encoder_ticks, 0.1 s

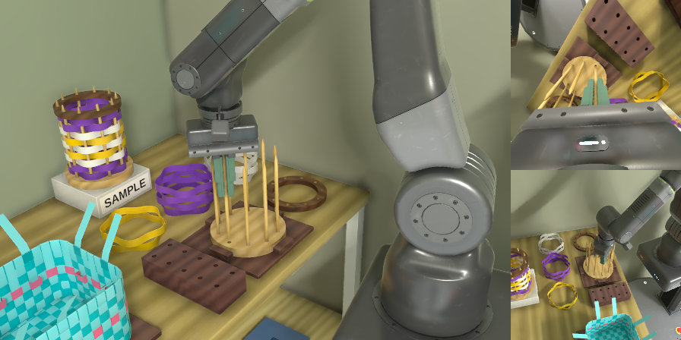R joints -5 23 110 0 47 59, 416 -36 133, 0 0 -100, 82 57 0, 5. Torso joints 462. Camera -23 680 613, 41 -78 -47, -89 -45 -4
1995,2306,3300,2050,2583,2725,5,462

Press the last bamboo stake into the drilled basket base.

1995,2306,3300,2050,2583,2725,0,462
